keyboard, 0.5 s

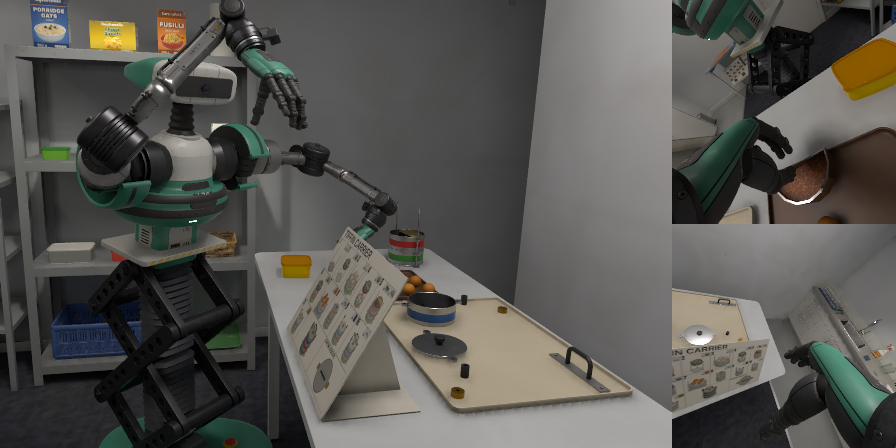R -111 37 1091, 0 100 0, 82 0 -57, 96, tips 15 -12 123, 21 106 124, 4 106 125, -13 107 122, -28 104 102. L 54 482 1610, -1 100 0, 93 1 36, 17, tips 15 -31 124, 24 -63 125, 6 -63 126, -10 -40 66, -22 -39 60. Base. Camera 1312, 1 21 98, 100 -3 0

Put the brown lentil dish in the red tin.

L> f25 x1 thumb 0 -1 0 index 0 2 0 middle 0 2 0
